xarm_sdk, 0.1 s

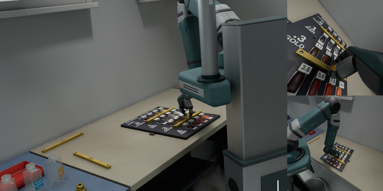R 420 30 43, 5 -15 -99, 96 27 0, 12, tips 15 27 125, 15 66 126, 6 43 72. Base. Camera -978 708 582, 92 -31 -26, -34 -93 -11
arm.set_servo_cartesian([420.4, 30.4, 43.5, 179.8, 9.0, 105.6])
arm.set_gripper_position(110)
arm.move_thumb(15.3, 27.3, 124.7)
arm.move_index(15.3, 66.2, 125.8)
arm.move_middle(6.3, 43.4, 72.0)
base.move(0.0, 0.0, 0.0)

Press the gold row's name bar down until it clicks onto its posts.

arm.set_servo_cartesian([421.4, 30.4, 45.0, 179.9, 9.2, 105.5])
arm.set_gripper_position(113)
arm.move_thumb(14.9, 27.0, 124.8)
arm.move_index(15.1, 66.6, 125.9)
arm.move_middle(6.1, 43.4, 73.5)
